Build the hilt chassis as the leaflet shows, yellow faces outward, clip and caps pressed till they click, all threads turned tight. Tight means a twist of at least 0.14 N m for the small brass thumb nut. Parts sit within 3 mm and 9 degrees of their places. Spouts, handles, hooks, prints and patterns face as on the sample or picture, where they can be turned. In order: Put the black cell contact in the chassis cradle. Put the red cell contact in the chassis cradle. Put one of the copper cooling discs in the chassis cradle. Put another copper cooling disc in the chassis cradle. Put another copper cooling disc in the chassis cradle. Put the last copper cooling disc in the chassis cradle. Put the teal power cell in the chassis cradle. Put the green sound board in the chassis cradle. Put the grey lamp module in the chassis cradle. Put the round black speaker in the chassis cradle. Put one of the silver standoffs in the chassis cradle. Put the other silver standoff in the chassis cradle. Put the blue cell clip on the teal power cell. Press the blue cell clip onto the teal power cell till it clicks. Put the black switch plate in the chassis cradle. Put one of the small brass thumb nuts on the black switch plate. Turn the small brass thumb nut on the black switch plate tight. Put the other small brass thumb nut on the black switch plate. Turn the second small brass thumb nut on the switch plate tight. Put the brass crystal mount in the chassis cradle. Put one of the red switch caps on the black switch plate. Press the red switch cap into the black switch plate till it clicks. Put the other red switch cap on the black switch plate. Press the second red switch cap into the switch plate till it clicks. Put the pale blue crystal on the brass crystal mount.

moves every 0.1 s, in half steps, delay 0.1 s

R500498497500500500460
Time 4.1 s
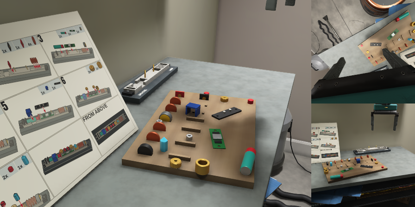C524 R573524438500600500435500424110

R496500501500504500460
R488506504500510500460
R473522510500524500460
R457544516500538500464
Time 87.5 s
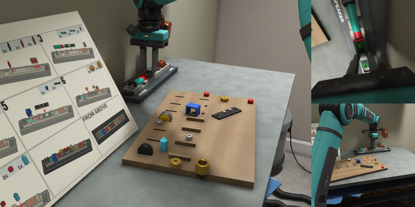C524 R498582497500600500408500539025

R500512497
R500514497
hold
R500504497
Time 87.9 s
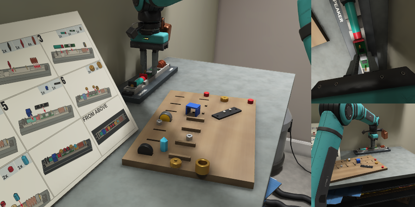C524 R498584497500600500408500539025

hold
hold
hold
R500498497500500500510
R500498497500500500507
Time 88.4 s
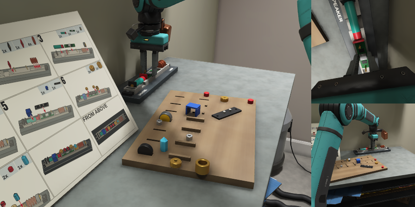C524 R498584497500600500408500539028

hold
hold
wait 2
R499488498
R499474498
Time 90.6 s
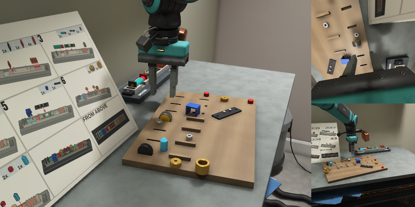C524 R507577428500600500405500531038

R504530475
hold
R502506496
hold
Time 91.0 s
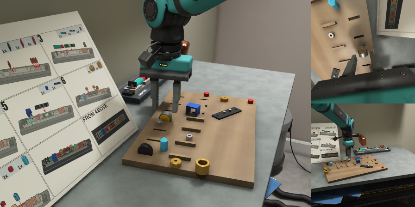C524 R508582423500600500405500530038

hold
hold
R500510500
R499520498
R500532497
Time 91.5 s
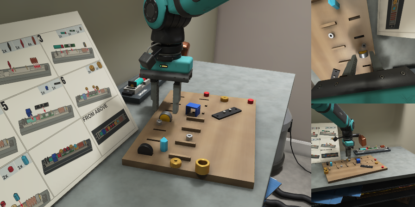C524 R508583423500600500405500530038

R500532497
R502524499
hold
R502504499
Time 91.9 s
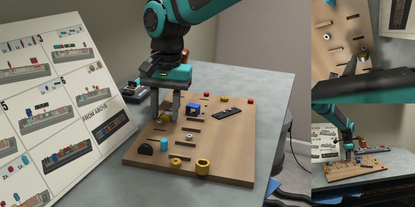C524 R508588423500600500405500530038

hold
R500498497502500499486
hold
hold
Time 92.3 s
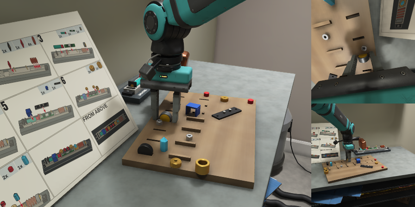C524 R508589423500600500405500530029

R502498499500500500500
hold
hold
hold
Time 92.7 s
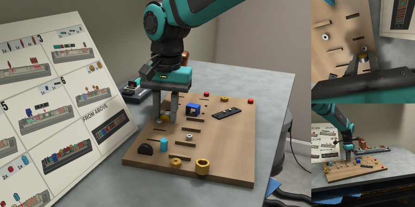C524 R508589423500600500405500530028

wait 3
R500498500
hold
hold
R502488499
R502474499
R502452499
R500434503500496500500
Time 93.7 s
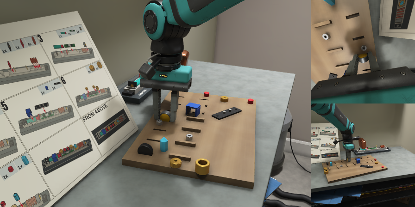C524 R508587423500600500405500530028

R501420524500476500500
R501416556500452500500
R502430600500418500500
R502448635500394500500
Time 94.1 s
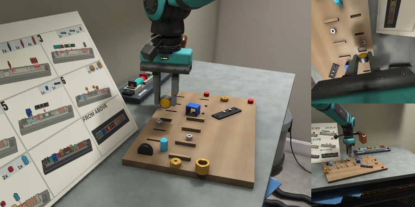C524 R508576428500600500401500516028

R504466654500380500500
R504476658500376500500
R506482654501372502500
R506486650501366502500
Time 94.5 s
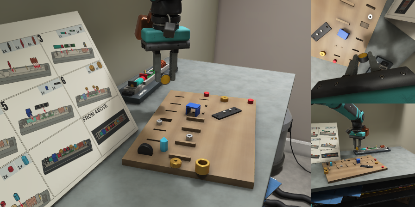C524 R508570451500600499410500456028

R504490651501362502500
R504492654501358502500
R503494656500358500500
R504496654500358500500
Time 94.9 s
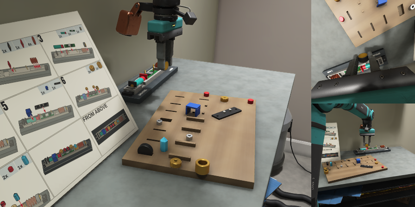C524 R509569474500600500462500408028

R504496648502362499500
R503498646503364500500
R505502652501368502500
R504506661500370500500
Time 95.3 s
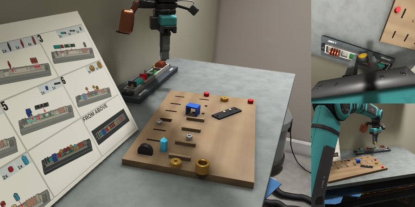C524 R510568497500600500533500406028

R505512655500378500500
R502516638502388499500
R502530600502414499500
R503542565502442499500
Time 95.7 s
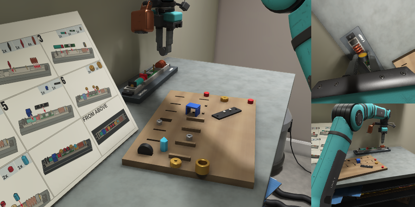C524 R510571521500600499583500444028

R502552533
R501550514
R500536503
hold
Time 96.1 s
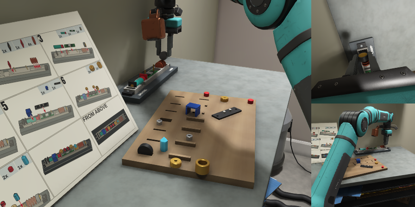C524 R511578527500600500592500460028

hold
hold
hold
hold
hold
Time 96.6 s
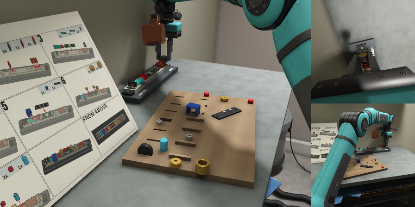C524 R511580527500600500592500460028

hold
R499494496
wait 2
R500494497
R502494499
hold
R502498499
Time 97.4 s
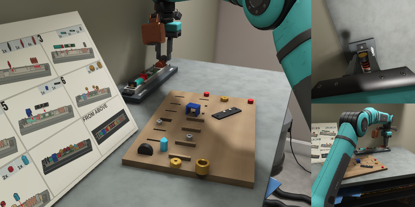C524 R511580527500600500592500460028

R500500497
R500504497
R500500497
R500494497
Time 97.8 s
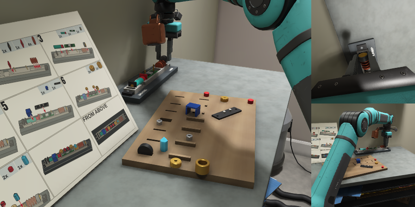C524 R511581527500600500592500460028

R500494497
R500496497
R500502497
R500506497
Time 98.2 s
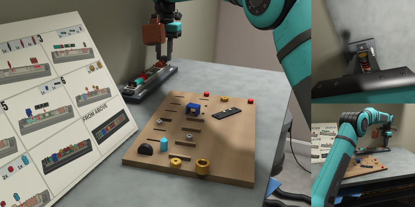C524 R511580527500600500592500460028

R500510497
R500514497
hold
R499506498
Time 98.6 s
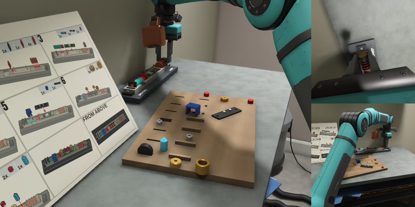C524 R511583527500600500592500460028

hold
hold
hold
R500496497500498500510
R500496497501498502507
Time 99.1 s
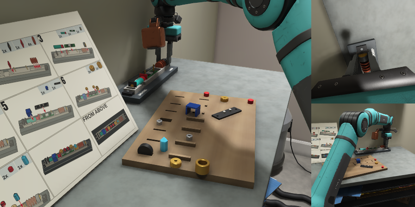C524 R510583527500600500592500460029

hold
hold
hold
hold
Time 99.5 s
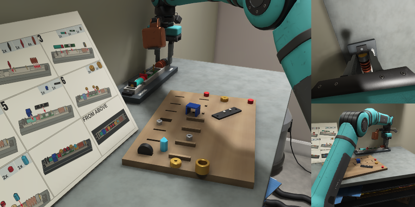C524 R510583527500600500592500461035

R502486499
R500472497
R501450492
R498436477
R494438435
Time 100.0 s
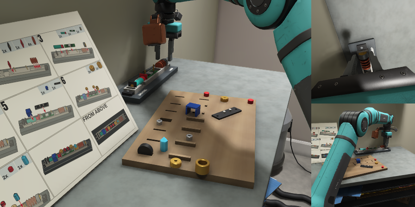C524 R511578526500600500592500461035

R490448388
R485464347500498500500
R485476325
R486486315499496498500
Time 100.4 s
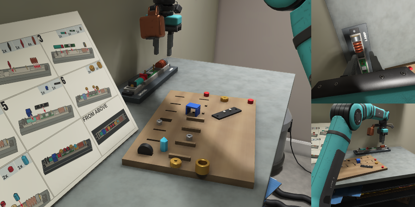C524 R508572508500600500592500462035

R485492310
R484496309499496498500
R482498307500496500500
R484500309500496500500
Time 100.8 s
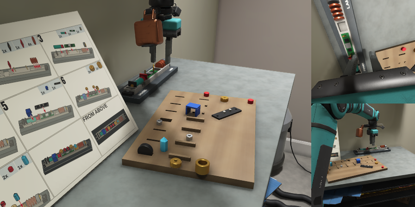C524 R506571479500600501593500464035

R484500309498496501500
R484502309498494501500
R484504309
R482506307498494501500
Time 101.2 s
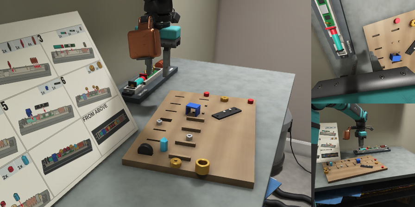C524 R503572450500600501594500466035

R482508307
R484510309497496500500
R484512309
R483516311498496501500
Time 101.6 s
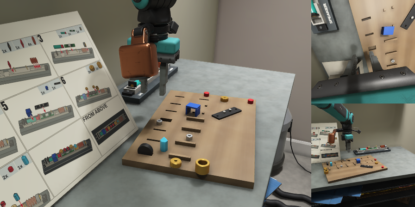C524 R500574421500600501595500468035

R484518313
R485522330498496501500
R487526353
R491532397
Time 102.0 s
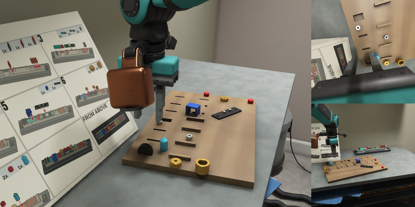C524 R497577395500600501595500470035

R495538439
R497530472
hold
hold
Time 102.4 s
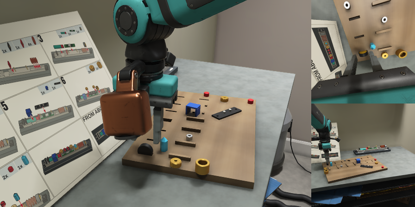C524 R497582387500600500595500470035

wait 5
R501498502
hold
hold
hold
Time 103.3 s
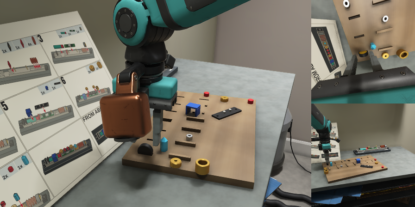C524 R496583388500600500595500470035

R502498499
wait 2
R502510499
R503520498
R503530498
R503532498
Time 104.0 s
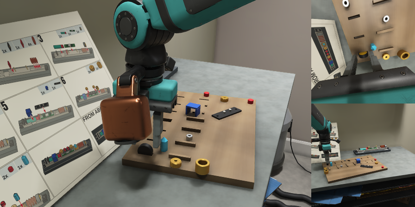C524 R497585387500600500595500470035

R502524499
R502514499
hold
hold
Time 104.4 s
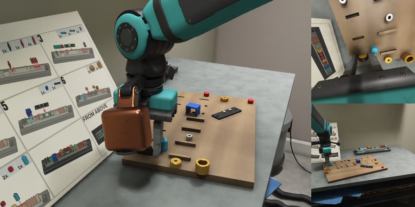C524 R497589387500600500595500470035

hold
R502498499500498500488
hold
hold
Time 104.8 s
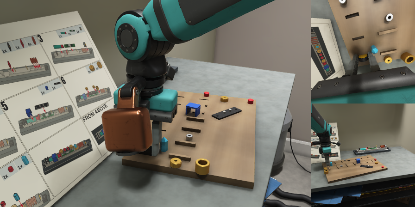C524 R497589387500600500596500470028

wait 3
R499486498
R499472498
R499450498
R501430502500504500500
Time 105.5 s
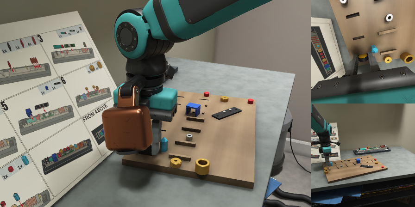C524 R497587387500600500596500471028

R505408514502524499500
R509394528502550499500
R512388553500586500500
R514392574500614500500
